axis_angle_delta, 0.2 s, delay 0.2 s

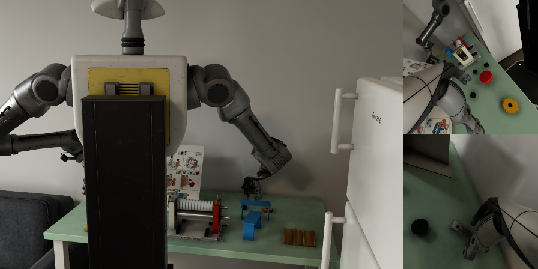R 645 -453 18, 1 0 -100, 78 63 0, 18, tips 16 26 122, 17 75 123, 7 47 80, -11 44 71. L 404 198 132, 0 0 -100, 11 99 0, 104, tips 9 10 133, 25 -112 135, 7 -112 135, -11 -44 71. Base. Camera -1130 -167 707, 98 -3 -21, -2 -100 1

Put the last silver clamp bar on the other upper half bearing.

right position: -0.2 0.1 -1.4; rotation: -0.30 0.95 -0.04 0.6; gripper: 0.5; thumb: 0.1 0.9 -0.1; index: 0.1 -1.0 -0.1; middle: 0.0 0.0 -0.1; ring: 0.0 0.0 -0.1
left position: 0.0 0.0 0.0; rotation: 0.28 0.87 -0.41 0.1; thumb: 0.0 0.0 0.0; index: 0.0 0.0 0.0; middle: 0.0 0.0 0.0; ring: 0.0 0.0 0.0
base: 0.0 0.0 0.0
